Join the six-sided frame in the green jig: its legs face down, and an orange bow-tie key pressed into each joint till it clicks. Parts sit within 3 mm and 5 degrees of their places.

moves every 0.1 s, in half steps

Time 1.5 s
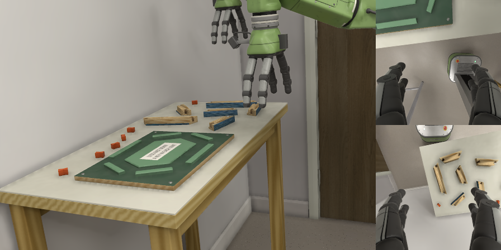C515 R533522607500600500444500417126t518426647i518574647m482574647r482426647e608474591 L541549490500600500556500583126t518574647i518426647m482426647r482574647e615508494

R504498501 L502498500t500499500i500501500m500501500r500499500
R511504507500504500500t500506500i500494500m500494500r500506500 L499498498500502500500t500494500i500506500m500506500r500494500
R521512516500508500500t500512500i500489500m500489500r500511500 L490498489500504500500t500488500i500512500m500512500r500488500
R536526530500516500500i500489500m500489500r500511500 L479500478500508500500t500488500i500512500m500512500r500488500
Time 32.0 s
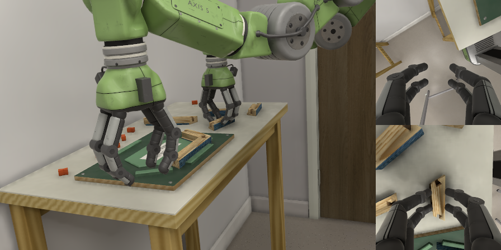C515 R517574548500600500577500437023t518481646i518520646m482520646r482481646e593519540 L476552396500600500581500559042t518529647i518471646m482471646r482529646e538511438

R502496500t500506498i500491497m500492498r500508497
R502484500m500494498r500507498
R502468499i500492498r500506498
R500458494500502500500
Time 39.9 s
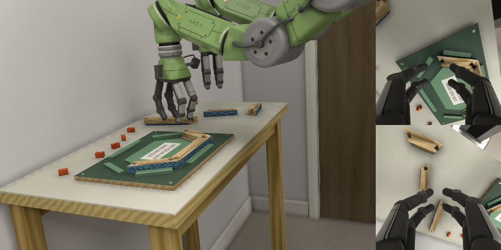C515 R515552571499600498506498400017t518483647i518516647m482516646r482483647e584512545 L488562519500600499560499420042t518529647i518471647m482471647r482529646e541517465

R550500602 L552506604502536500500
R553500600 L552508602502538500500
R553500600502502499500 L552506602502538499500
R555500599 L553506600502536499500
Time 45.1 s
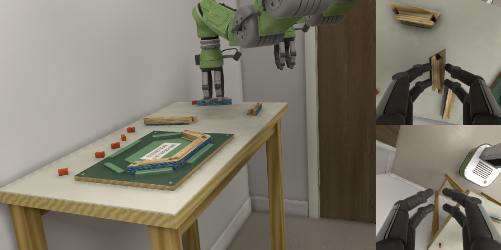C515 R583553634500600500504500400017t518483647i518516647m482516646r482483647e596505559 L513563570500600501479501402023t518519646i518480646m482480646r482519646e539510498

L445496401498520500500t500494498i500508497
L442500396498522500500
Re500498502 L442500396498522501500e494530436
L443500399498522501500e497528439
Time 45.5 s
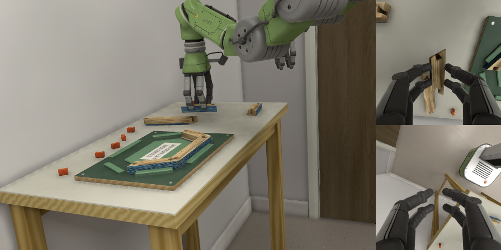C515 R583552634500600500504500400017t518483647i518516647m482516646r482483647e596504559 L501563548500600501464500407023t518519646i518480646m482480646r482519646e538516484

L442500398498524500500e497520441
L442500398498524500500e497516446
L442500396498522500500e498516450
L442500396498522501500
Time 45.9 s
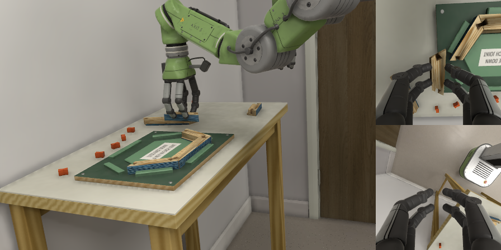C515 R583552634500600500504500400017t518483647i518516647m482516646r482483647e596504559 L489563527500600500449501414023t518519646i518480646m482480646r482519646e538520472

L442500396500522502500
L442500396500522502500
L442500396498522500500
L442500398498522500500
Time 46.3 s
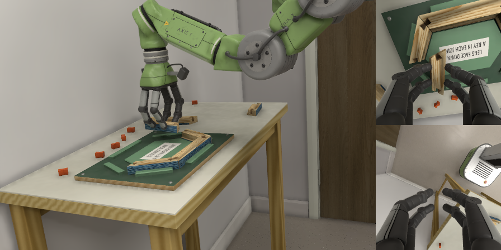C515 R583552634500600500504500400017t518483647i518516647m482516646r482483647e596504559 L478563509500600501437501422023t518519646i518480646m482480646r482519646e538522464

L442498398498522501500
L442498398498522501500
L443500399498522501500
L445502401500522502500
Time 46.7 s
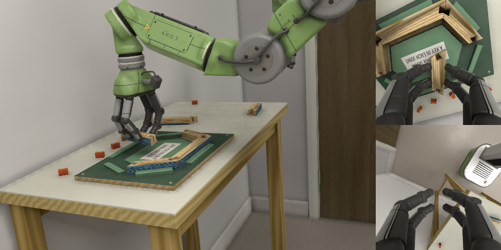C515 R583552634500600500504500400017t518483647i518516647m482516646r482483647e596504559 L466563488500600500426500433023t518519646i518480646m482480646r482519646e534523459

L447506408500520502500
L456508423500516502500
L467510442498512500500
L482508466498508500500
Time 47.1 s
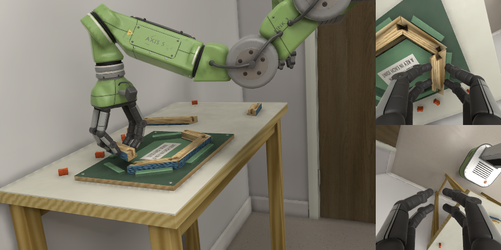C515 R583552634500600500504500400017t518483647i518516647m482516646r482483647e596504559 L457565471500600501418501443023t518519646i518480646m482480646r482519646e529524456

L493504486
hold
hold
L502500499500500502500
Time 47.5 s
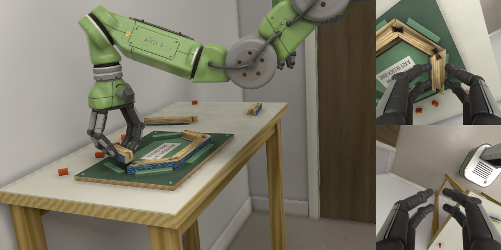C515 R583552634500600500504500400017t518483647i518516647m482516646r482483647e596504559 L456566470500600500417500444023t518519646i518480646m482480646r482519646e528524456

hold
hold
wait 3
L502498500
hold
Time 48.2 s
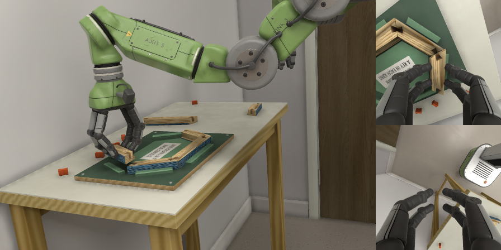C515 R583552634500600500504500400017t518483647i518516647m482516646r482483647e596504559 L456566470500600500417500444023t518519646i518480646m482480646r482519646e529525456

hold
L502500499
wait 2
L500502500
L500506500
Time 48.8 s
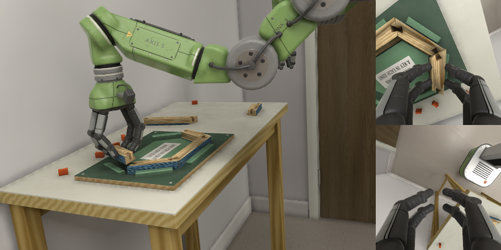C515 R583552634500600500504500400017t518483647i518516647m482516646r482483647e596504559 L456566470500600500417500444023t518519646i518480646m482480646r482519646e529525456

L504508501
L506510501
L504512501
L504512501
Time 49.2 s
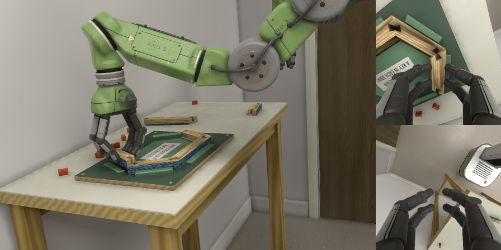C515 R583552634500600500504500400017t518483647i518516647m482516646r482483647e596504559 L456569470500600500417500444023t518519646i518480646m482480646r482519646e529526456

L502510500
L502510499
L500510498
L500510498t500496499i500506499m500506498r500495499
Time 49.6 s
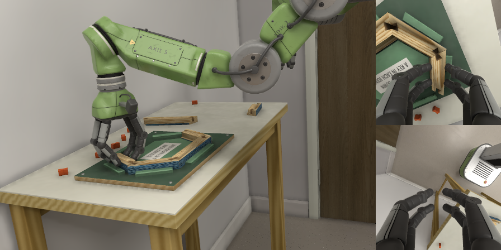C515 R583552634500600500504500400017t518483647i518516647m482516646r482483647e596504559 L456571470500600500417500444023t518519646i518480646m482480646r482519646e530527456

Lt500499500i500502500m500502500r500498500
L502502499t500501500i500499500m500499500r500501500
Lt500501500i500499500r500501500
Lt500502500i500498500m500498500r500502500
Lt500502500i500497500m500497500r500502500
Lt500506500i500494500m500494500r500506500
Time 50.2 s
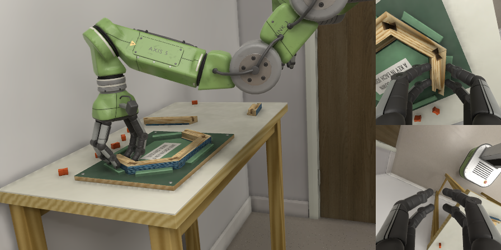C515 R583552634500600500504500400017t518483647i518516647m482516646r482483647e596504559 L456572470500600500417500444028t518521646i518478646m482478646r482521646e530527456

Lt500509500i500494500m500493500r500509500
Lt500510500r500510500
Lt500505500i500497500r500509500
L500498498t500501500
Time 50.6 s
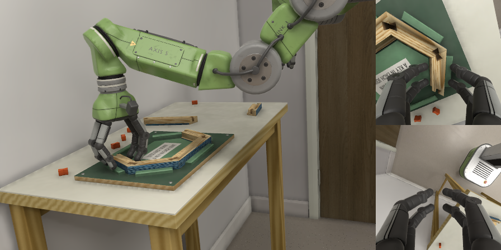C515 R583552634500600500504500400017t518483647i518516647m482516646r482483647e596504559 L456572470500600500417500444043t518531646i518472646m482472646r482531646e530527456

L500488498t500498500r500500501
L502476499r500497500
L505468503500502500500r500496500
L512466511500504500500
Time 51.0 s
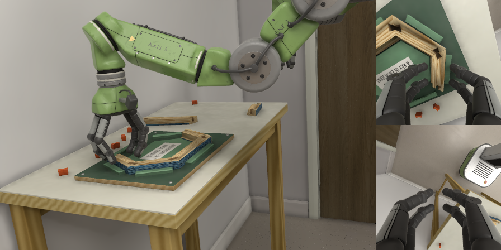C515 R583552634500600500504500400017t518483647i518516647m482516646r482483647e596504559 L457569470500600500417500444042t518529646i518471646m482471646r482531646e530526456

L527472532500508500500
L546480553500512500500
L562490572500518498500
L572496582500520498500
